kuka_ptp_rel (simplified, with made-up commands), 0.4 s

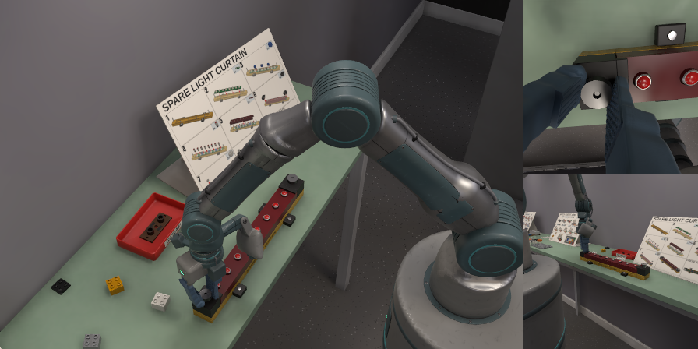R joints -21 39 107 -1 34 -132, 528 187 66, 0 -1 -100, -44 -90 1, 24. Torso joints 245. Base. Camera 75 899 1276, 30 -64 -71, -91 -42 0

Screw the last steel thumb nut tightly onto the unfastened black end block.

PTP_REL {A1 -0.88, A2 -0.20, A3 0.47, A4 0.33, A5 -0.35, A6 49.22}
GRIP(0.0)
